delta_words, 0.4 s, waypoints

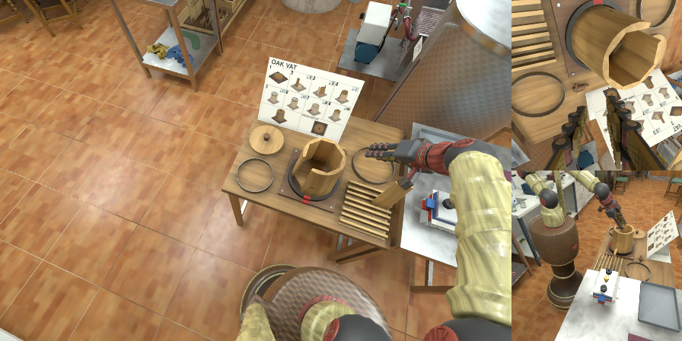R 389 652 379, -17 83 53, -85 -40 35, 27. Base. Camera 1760, 0 90 44, 100 0 0

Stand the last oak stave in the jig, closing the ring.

R right 33 near 13 tipnear 3 ccw 23 tipright 12 B500500500
